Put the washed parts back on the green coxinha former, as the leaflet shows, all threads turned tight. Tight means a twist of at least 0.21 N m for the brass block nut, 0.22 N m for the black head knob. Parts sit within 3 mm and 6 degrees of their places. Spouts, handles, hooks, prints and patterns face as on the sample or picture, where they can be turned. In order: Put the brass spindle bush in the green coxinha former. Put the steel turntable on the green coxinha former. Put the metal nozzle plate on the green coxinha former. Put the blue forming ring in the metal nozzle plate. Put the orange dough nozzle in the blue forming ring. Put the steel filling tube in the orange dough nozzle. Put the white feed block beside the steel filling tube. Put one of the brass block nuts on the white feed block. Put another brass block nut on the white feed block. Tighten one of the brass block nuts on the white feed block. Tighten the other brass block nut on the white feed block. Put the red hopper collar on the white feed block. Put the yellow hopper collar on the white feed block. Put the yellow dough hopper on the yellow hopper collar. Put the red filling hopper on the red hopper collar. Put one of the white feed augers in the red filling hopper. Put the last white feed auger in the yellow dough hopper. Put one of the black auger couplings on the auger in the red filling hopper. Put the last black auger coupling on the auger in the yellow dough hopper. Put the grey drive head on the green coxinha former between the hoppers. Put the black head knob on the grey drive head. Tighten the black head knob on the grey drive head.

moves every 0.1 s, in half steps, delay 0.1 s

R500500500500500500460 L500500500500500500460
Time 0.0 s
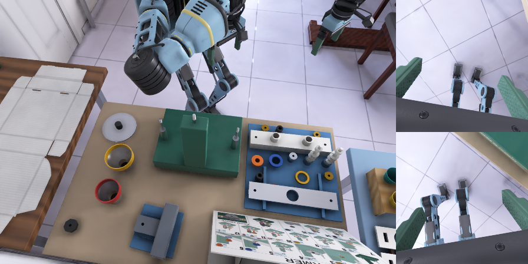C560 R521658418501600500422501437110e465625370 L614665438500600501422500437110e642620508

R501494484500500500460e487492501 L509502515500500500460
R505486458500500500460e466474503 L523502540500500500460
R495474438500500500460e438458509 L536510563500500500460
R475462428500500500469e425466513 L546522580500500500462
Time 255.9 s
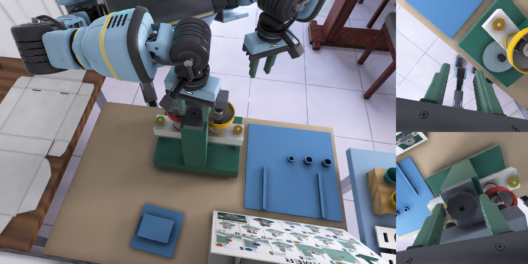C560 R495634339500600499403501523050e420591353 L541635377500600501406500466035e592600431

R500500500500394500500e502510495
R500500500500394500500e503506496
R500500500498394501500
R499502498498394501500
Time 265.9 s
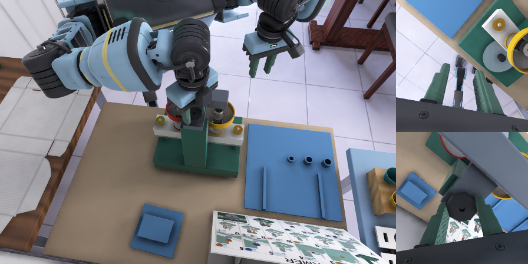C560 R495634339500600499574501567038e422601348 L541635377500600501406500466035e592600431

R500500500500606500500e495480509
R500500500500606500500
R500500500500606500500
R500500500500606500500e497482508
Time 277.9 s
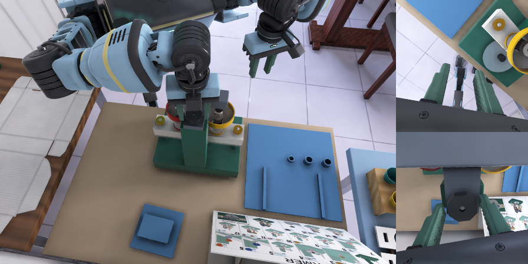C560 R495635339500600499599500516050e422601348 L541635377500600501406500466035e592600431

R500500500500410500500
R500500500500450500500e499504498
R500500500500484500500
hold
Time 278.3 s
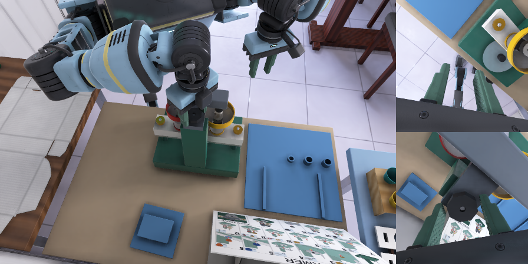C560 R495635339500600499572501569050e422602348 L541635377500600501406500466035e592600431

hold
R500500500500500500460
R500500500500500500460
R500500500500500500460
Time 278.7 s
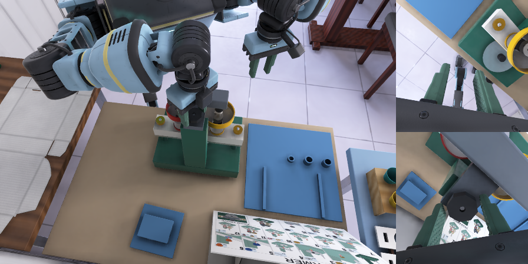C560 R495635339500600499571501570048e422601348 L541635377500600501406500466035e592600431

R500500500500502500490
R500500500500516500490
R500500500500554500490
R500500500500588500500e494488505
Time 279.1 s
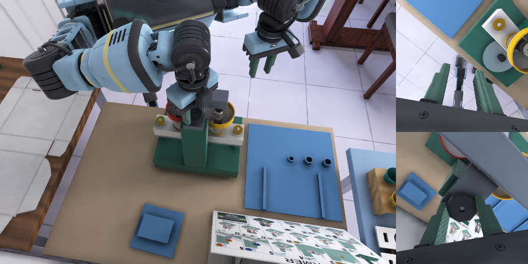C560 R495635339500600499574501567038e422601348 L541635377500600501406500466035e592600431

R500500500500602500500
R500500500500604500500e494482507
R500500500500604500500
R500500500500604500500
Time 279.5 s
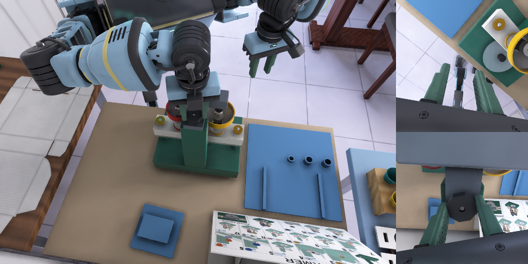C560 R495635339500600499600500504038e421599349 L541635377500600501406500466035e592600431

R500500500500602500500e495482509
R500500500500602500500
R500500500500604500500
R500500500500604500500e496480511
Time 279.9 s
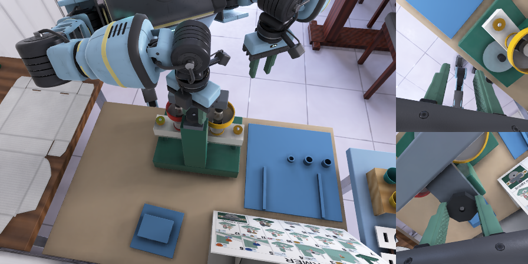C560 R495635339500600499575499434038e421595351 L541635377500600501406500466035e592600431

R500500500500604500500
R500500500500604500500
R500500500500602500500e499480512
R500500500500602500500
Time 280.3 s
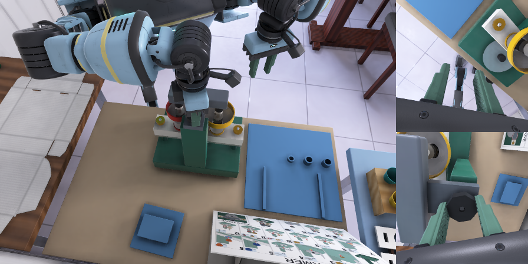C560 R495635339500600499508499400038e420592352 L541635377500600501406500466035e592600431

R500500500500604500500e500478513
R500500500500604500500
R500500500500604500500e499496503
R500500500500604500500
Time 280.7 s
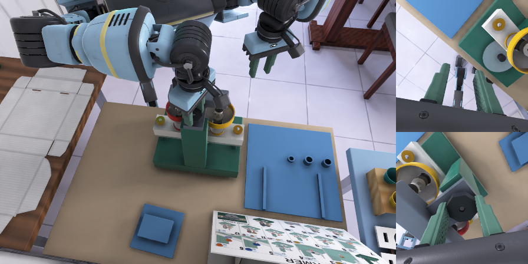C560 R495635339500600499437499422038e420587355 L541635377500600501406500466035e592600431

R500500500500602500500e499504498
R500500500500594500500
R500500500500574500500
R501500502500556500500e499502498
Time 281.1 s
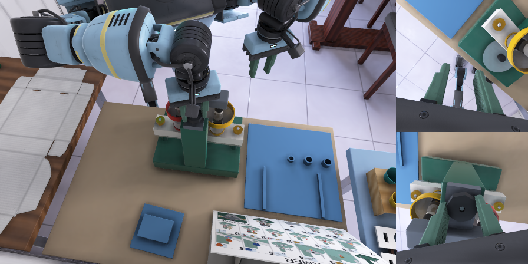C560 R495635339500600499401500485038e420587355 L541635377500600501406500466035e592600431

R500500500500548500500
R501500502500540500500
R501500502500524500500
hold
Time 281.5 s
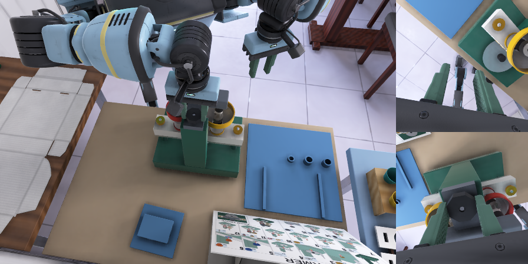C560 R495635339500600499402500520038e420587355 L541635377500600501406500466035e592600431

hold
R500500500500502500532
hold
hold
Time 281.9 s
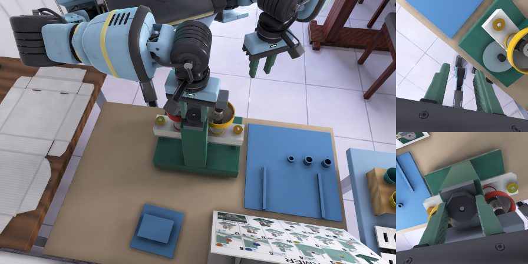C560 R495635339500600499403500523046e420587355 L541635377500600501406500466035e592600431

hold
R500498500
R500480500
R498458501
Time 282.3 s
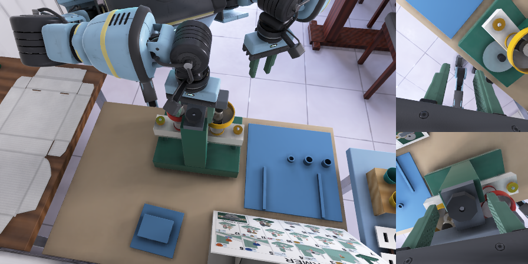C560 R495635339500600499403500524070e420587355 L541635377500600501406500466035e592600431

R481448493
R457448485
R435454475
R422462470
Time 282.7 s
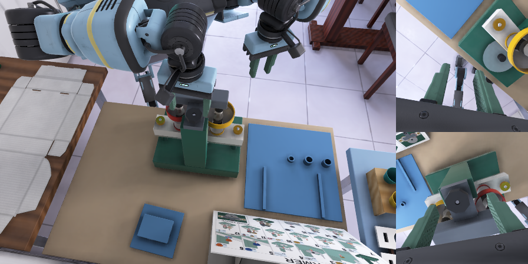C560 R491625337500600499403500524070e418584357 L541635377500600501406500466035e592600431

R417470468
R414476467e433500503
R417482468500500500500e438500505
R422484470e443504505
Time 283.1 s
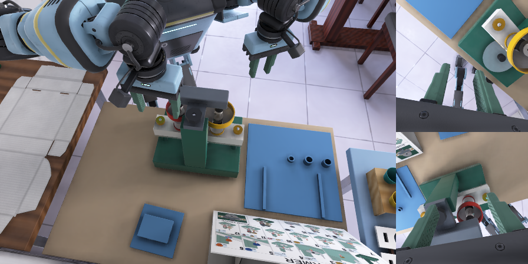C560 R474618330500600499403500524070e404584356 L541635377500600501406500466035e592600431

R434496473e453510502
R450506479e462512500
R470508488e478508499
hold
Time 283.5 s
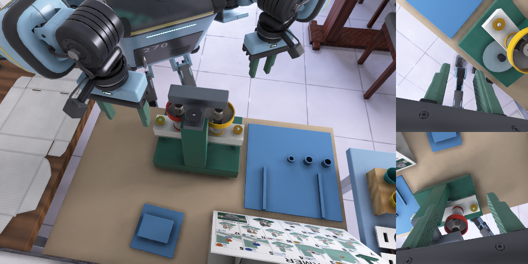C560 R459617324500600499403501524070e393586357 L541635377500600501406500466035e592600431

hold
hold
hold
hold
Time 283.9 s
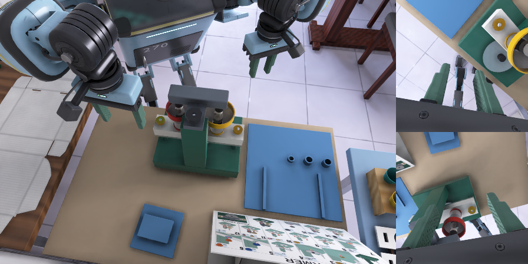C560 R458617324500600499403500524070e392586357 L541635377500600501406500466035e592600431

hold
hold
hold
hold
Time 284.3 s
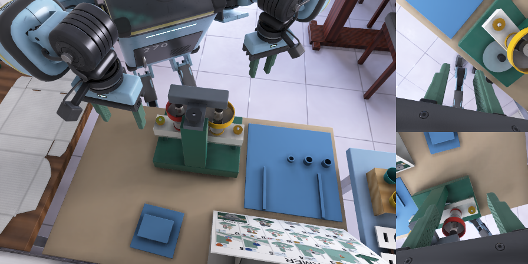C560 R458617324500600499403500524070e392586357 L541635377500600501406500466035e592600431

hold
hold
hold
hold
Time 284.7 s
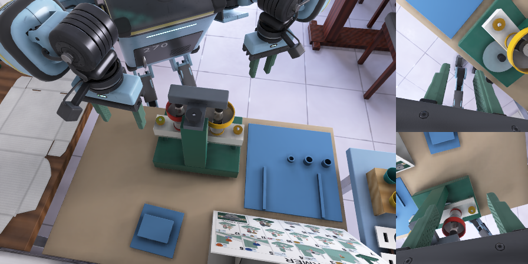C560 R458617324500600499403500524070e392586357 L541635377500600501406500466035e592600431

done
